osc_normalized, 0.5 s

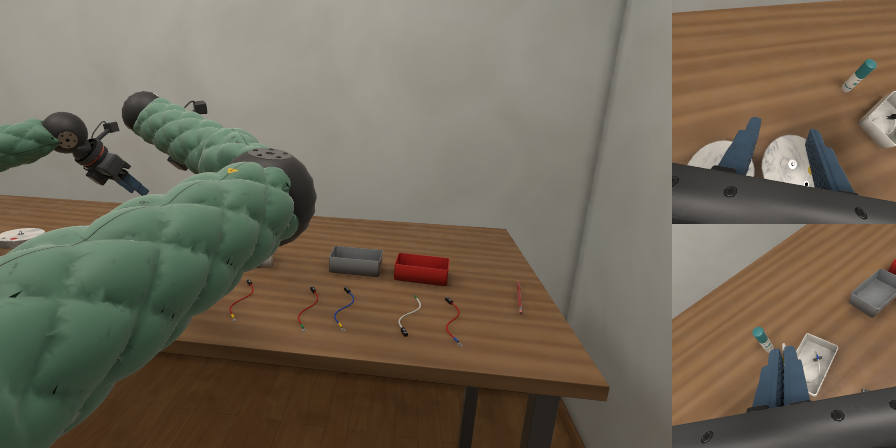R 816 489 224, 76 4 -65, 6 -100 0, 3. L 717 700 163, 71 6 -70, 9 -100 0, 48. Camera 235 -443 432, 69 66 -29, 70 -72 3

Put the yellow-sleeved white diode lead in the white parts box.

[0.019, 0.004, -0.228, 0.000, 0.000, 0.000, 1.00, 0.000, 0.000, 0.000, 0.000, 0.000, 0.000, 0.12]
